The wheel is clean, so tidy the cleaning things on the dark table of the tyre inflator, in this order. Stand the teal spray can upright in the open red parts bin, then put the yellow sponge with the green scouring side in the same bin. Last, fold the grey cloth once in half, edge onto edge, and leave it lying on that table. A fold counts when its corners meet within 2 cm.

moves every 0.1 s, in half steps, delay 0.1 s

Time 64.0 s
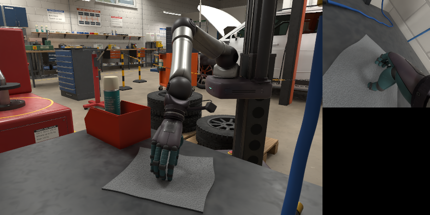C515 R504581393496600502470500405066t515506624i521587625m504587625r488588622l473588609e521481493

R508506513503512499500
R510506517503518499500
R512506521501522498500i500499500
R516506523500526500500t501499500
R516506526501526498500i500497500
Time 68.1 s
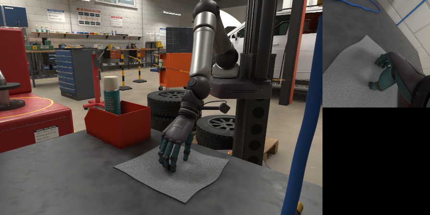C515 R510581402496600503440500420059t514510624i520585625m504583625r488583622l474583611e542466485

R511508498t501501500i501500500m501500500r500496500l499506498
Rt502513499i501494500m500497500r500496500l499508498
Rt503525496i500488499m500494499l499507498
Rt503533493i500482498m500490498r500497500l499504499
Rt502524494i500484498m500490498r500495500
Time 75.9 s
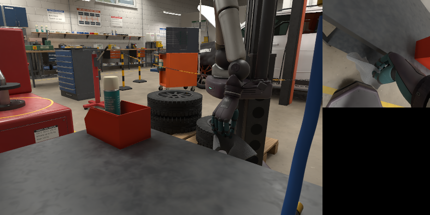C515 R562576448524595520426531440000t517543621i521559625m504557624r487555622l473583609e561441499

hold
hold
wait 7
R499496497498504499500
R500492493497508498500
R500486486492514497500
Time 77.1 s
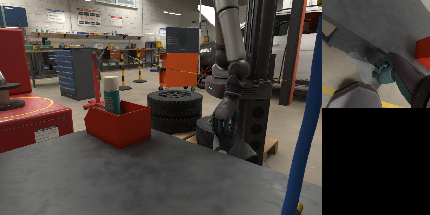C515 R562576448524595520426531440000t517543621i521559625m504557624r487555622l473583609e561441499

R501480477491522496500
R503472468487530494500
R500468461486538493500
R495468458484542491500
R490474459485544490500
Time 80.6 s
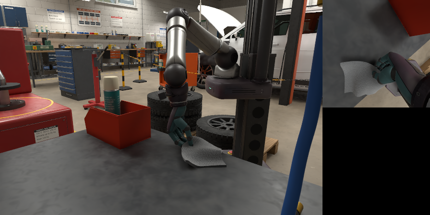C515 R520577426560570462440571537000t517543621i521559625m504557624r487555622l473583609e516470509

R451500469
R448498469500496500500
R455498474
R463498479
R477498487
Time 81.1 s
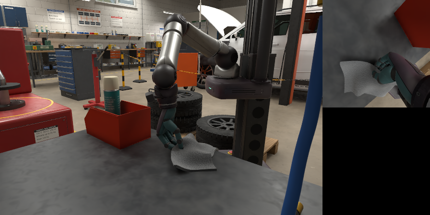C515 R511577420561570464439571536000t517543621i521559625m504557624r487555622l473583609e513477506

hold
hold
hold
hold
hold
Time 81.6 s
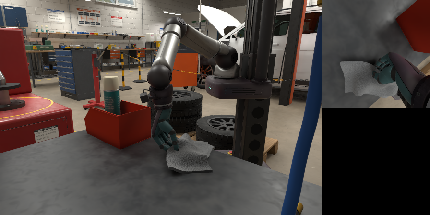C515 R509577418561570464439571536000t517543621i521559625m504557624r487555622l473583609e513479506

hold
R506498499500496500500
R509498497500494500500
R516500494500488500500
R520500492498484499500
R524500490499482497500
R527500489498480496500
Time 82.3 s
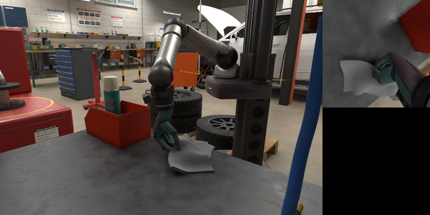C515 R511577417564570468437571531000t517543621i521559625m504557624r487555622l473583609e514480504

R527500489498480496500
R527500489497482498500
R523500492498484499500
R519500494498488499500
hold
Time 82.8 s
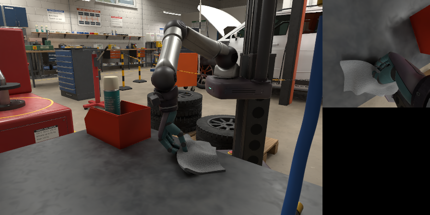C515 R516578415569568476435573522000t517543621i521559625m504557624r487555622l473583609e514482502

hold
hold
hold
hold
hold
hold
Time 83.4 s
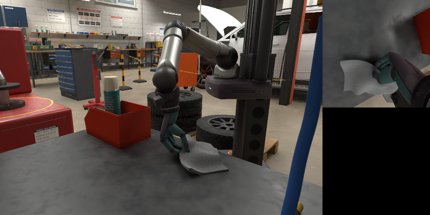C515 R517578415570568477435573521000t517543621i521559625m504557624r487555622l473583609e514482502

hold
hold
hold
hold
hold
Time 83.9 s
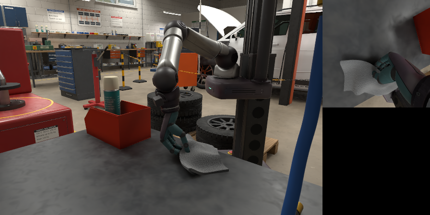C515 R517578415570568477435573521000t517543621i521559625m504557624r487555622l473583609e514482502

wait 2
Rt500507497i500493498m500499499r500502500l500498500
Rt499495501i500501500m500505501r500507500l499495500
Rt498484502i500509500m500511501r500509500l501491500
Rt498481503i500511501m500511501r500511500l500491500
Ri500509501m500508501r500509500
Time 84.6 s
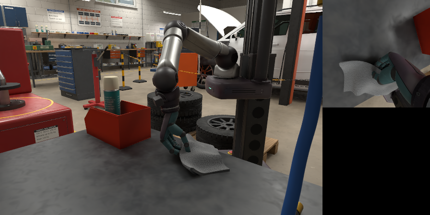C515 R517578415570568477435573521013t516534623i521563625m504562624r487562622l473576609e514482502

Rm500508501
Rm500508502
Rm500509502
Rm500510502
Rm499511502
R495496504
R488490506m499511502
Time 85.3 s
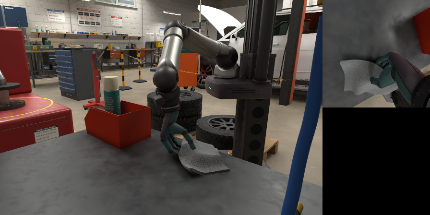C515 R517577415570568477435573521029t515524624i521569626m504566624r487570622l472572609e514482502

R478478511m500511502e500488507
R468464514m500509502
R461450514500500500500
R461442514m500495500
R466434513m500493499
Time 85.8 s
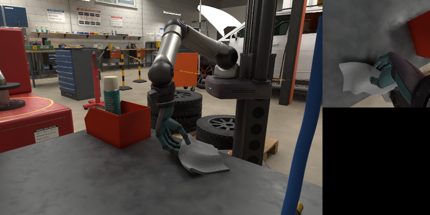C515 R512571417570568477435573521035t515524624i521569626m504577627r487570622l472572609e513479505

R473426511m500493499
R481428506t500501500
R488442506
R494464505
R498480503
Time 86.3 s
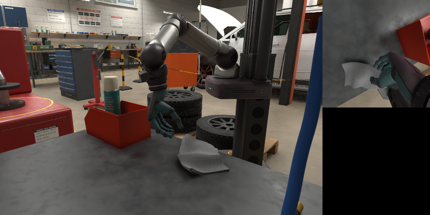C515 R507559418570568477435573521030t515524624i521569626m504570626r487570622l472572609e514474508

hold
hold
hold
R504498498501496503500t500502500i500497500m500497500r500497500l500498500
R508498496501492506500t500503499i500497499m500498499r500495500l500495500
R514498490500486510500t500510498i500494499m500497499
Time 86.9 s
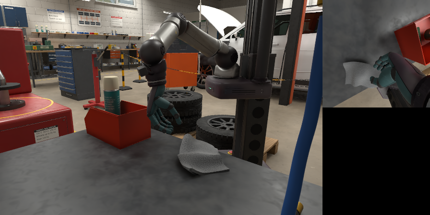C515 R507557418569569478435573521027t515525624i521568626m504568626r487568622l472571609e514474508

R520498485501480516500t500503500i500498500
R526500479501472523500t501508498i500495499m500497499
R533500474502464526500t500498501i500500501m500498500
R534500472502460528500t500504499i500497499m500499500
R537500472501460530500t499495501i500502500m500502501
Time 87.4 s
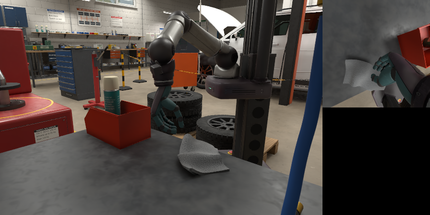C515 R511558415563577490424564509017t516532623i521563625m504565624r487565622l472567609e519472502

R538502470501460530500t500497501i500501500m500500501
R539504471501460530500
R539506471503458531500
R538508473503458531500
R538510473498458530500
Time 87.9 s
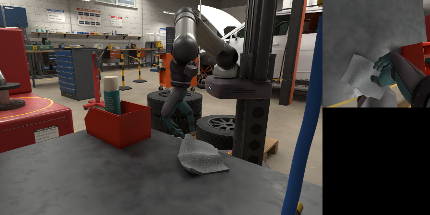C515 R517560410546588508413547486020t515529624i521564625m504565625r487565622l472567609e526470495

R540512474494460530500
R541514475490460529500
R543516476488460528500
R543518476486458527500
R542522478486460527500
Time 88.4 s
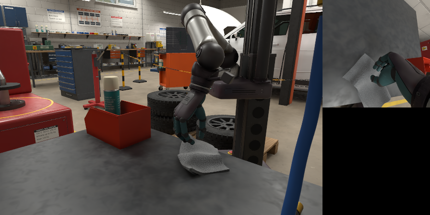C515 R524563404524596513413527460020t515529624i521564625m504565625r487565622l472567609e532467492

R542524478485460526500
R541526480485460526500
R537524482486462524500
R532520486488468521500
R527516489491476516500
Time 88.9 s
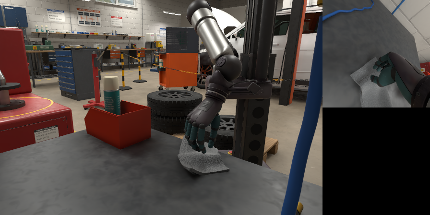C515 R531568400503600508424507435020t515529624i521564625m504565625r487565622l472567609e537465489

R519510494492484512500
R512506496495490507500
hold
hold
hold
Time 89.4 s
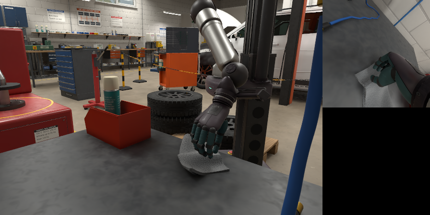C515 R533570398496600504431500428020t515529624i521564625m504565625r487565622l472567609e539464488

hold
R504502501
R508510498
R518522495
R523532492
R523540492
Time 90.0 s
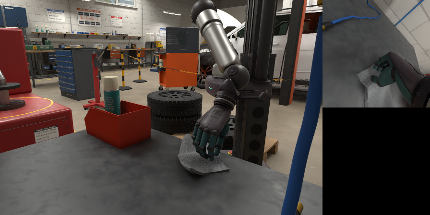C515 R535573397496600504431500428020t515529624i521564625m504565625r487565622l472567609e540466486

R518542495
R511538498
R506528499
R502518501
hold
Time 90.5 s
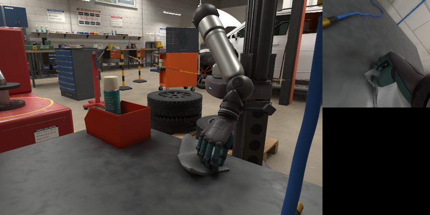C515 R537580396496600504431500428020t515529624i521564625m504565625r487565622l472567609e541471482

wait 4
R501504503t500501500
hold
hold
R499506502500502500500
R497506498500504500500
R493506493500510500500
R489504488500516500500
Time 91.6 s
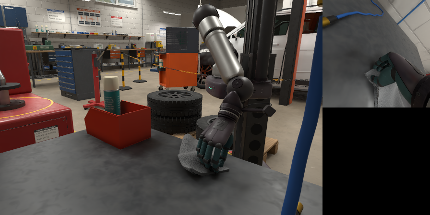C515 R537580396497600504430500429020t515529624i521564625m504564625r487565622l472567609e541472482

R484506481499524502500i500501501
R475506476499528502500
R468506476499532502500
R462506478500536500500
R459506482500536500500
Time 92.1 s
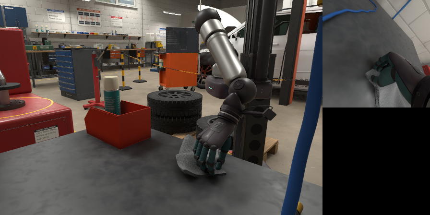C515 R533580391497600504419500442020t514529624i521564626m504564625r487565622l472567609e543477478

R457506485500536500500
R457506488500534500500i501502500
R458506490502532501500
R464506492502526501500
R472506495502520501500t501500500i500502500
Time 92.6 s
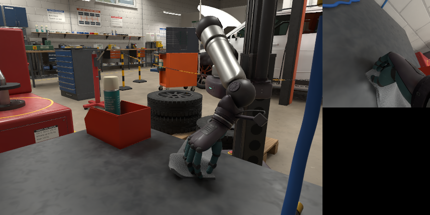C515 R525580388498600505407500462020t515529624i521564625m504564625r487565622l472567609e544484474

hold
R492506502
hold
hold
Rt501500500
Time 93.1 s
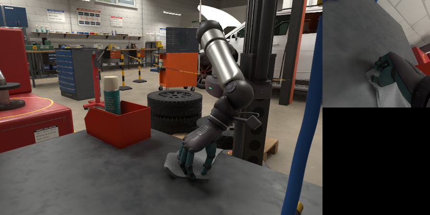C515 R522580387499600505405500469020t515529624i521564625m504564625r487565622l472567609e544486474

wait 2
R497506501m501500500
R493506495499502502500
R484506489499504502500t501501501i499501501
R473506479500506500500
R464506471500508500500
R459508467500508500500t502500500i500501500m499500500
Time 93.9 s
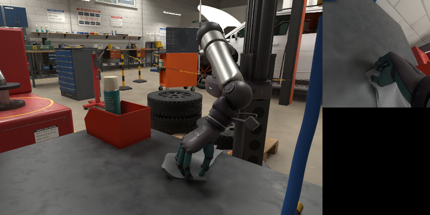C515 R519580385499600505404500471020t515529625i520564626m505564625r487565622l472567609e544490472

R463508469500508500500
R470508477499506502500
R480508484499504502500i501501500
hold
hold
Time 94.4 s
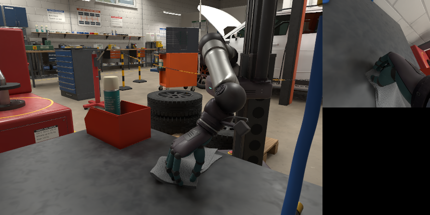C515 R512580379499600505403500475020t515529625i521564625m504564625r487565622l472567609e546498470

hold
hold
hold
R502498504t502493500i500509500m500507500r500507500l500507500
R503488507t502491500i500510500
R506464512500498500500t502490500
